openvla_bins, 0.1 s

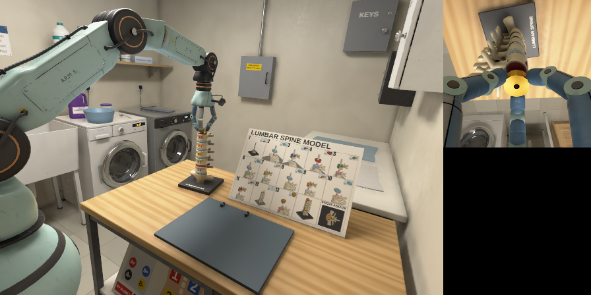R -79 -78 955, -7 95 29, -90 7 -43, 24, tips 0 -21 146, 18 10 146, -17 10 146. Base. Camera 1314, 6 -95 -30

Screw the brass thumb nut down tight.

128 128 128 126 166 140 17 128 129 127 126 127 127 128 128 128 128 128 128
